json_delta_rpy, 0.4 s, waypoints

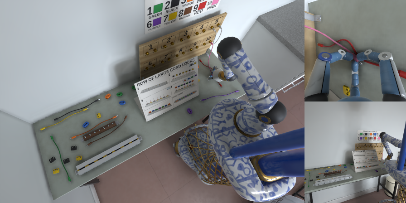R 487 -72 6, 54 -12 -83, -81 19 -55, 12, tips 0 -14 133, 12 6 132, -13 6 133. Base. Camera -18 605 1016, 38 -16 -91, -29 -96 4

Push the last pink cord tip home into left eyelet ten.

{"arm": {"position": {"x": 0.9, "y": -0.4, "z": -3.2}, "grip": 0.00, "thumb": {"thumb_x": 0.0, "thumb_y": 4.1, "thumb_z": -1.8}, "index": {"index_x": -4.9, "index_y": -2.0, "index_z": -1.3}, "middle": {"middle_x": 6.4, "middle_y": -2.8, "middle_z": -2.3}}, "base": {"forward": 0.2, "left": 0.1, "turn_left": 0.0}}
